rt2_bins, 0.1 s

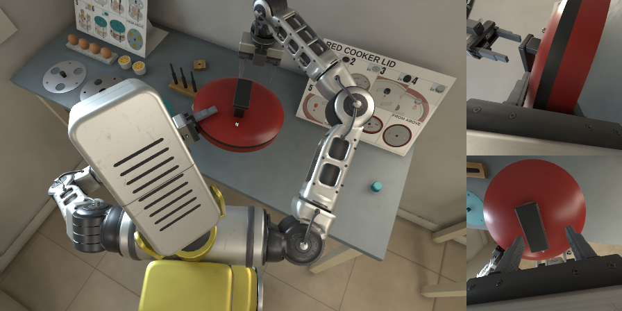R 503 -117 325, -6 11 -99, -11 -99 -11, 70. L 441 5 212, 50 -86 9, 4 -8 -100, 45. Base. Camera -82 -108 957, 46 5 -89, 6 -100 -3

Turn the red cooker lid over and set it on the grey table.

0 126 134 125 128 128 128 93 128 128 128 128 128 129 174 128 128 128
